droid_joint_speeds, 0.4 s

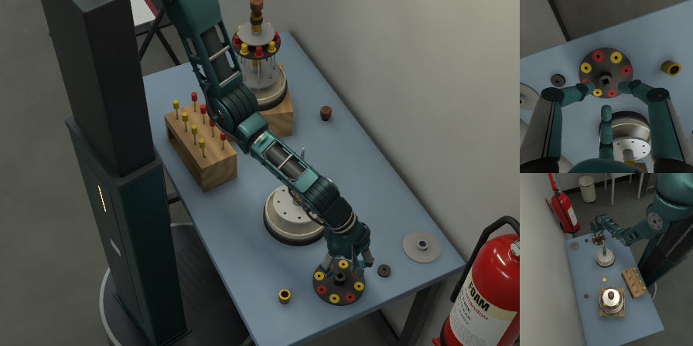R joints 81 19 63 21 -46 146, 179 -449 84, 0 1 -100, -54 84 1, 42, tips 0 -29 153, 25 15 153, -25 15 152. Torso joints 818. Base. Camera -499 -1004 1503, 38 49 -79, 79 -61 1

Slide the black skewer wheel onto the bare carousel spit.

[0.00, 0.02, -0.06, 0.01, 0.04, -0.02, 0.72, 0.000, 0.000, 0.000, 0.000, 0.000, 0.000, 0.000, 0.000, 0.000, 0.000, 0.000, 0.000, 0.000]
